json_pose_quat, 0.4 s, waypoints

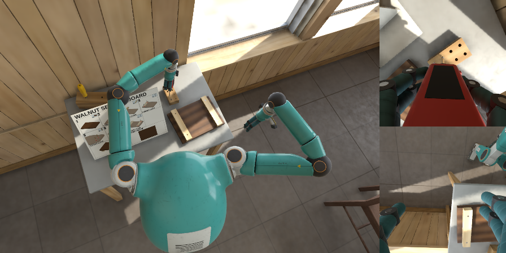R 282 -411 235, 0 0 -100, -34 94 0, 110, tips 0 -64 146, 12 63 146, -12 63 147. L 581 -9 174, 1 -1 -100, 92 -40 2, 35, tips 0 27 145, 12 -26 146, -12 -26 146. Base. Camera -142 99 1359, 36 -14 -92, -14 -99 9
{"right": {"position": [0.282, -0.411, 0.235], "rotation": [0.001, -0.175, 0.985, 0.002], "gripper": 0.110, "thumb": [0.000, -0.064, 0.146], "index": [0.012, 0.063, 0.146], "middle": [-0.012, 0.063, 0.147]}, "left": {"position": [0.581, -0.009, 0.174], "rotation": [0.007, 0.836, 0.549, 0.004], "gripper": 0.035, "thumb": [0.000, 0.027, 0.145], "index": [0.012, -0.026, 0.146], "middle": [-0.012, -0.026, 0.146]}, "base": [0.000, 0.000, 0.000]}

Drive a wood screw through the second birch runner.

{"right": {"position": [0.283, -0.411, 0.235], "index": [0.012, 0.063, 0.147]}, "left": {"position": [0.581, -0.009, 0.186], "rotation": [0.004, 0.837, 0.548, 0.002], "gripper": 0.020, "thumb": [0.000, -0.006, 0.131], "index": [0.012, 0.000, 0.137], "middle": [-0.012, 0.000, 0.137]}}
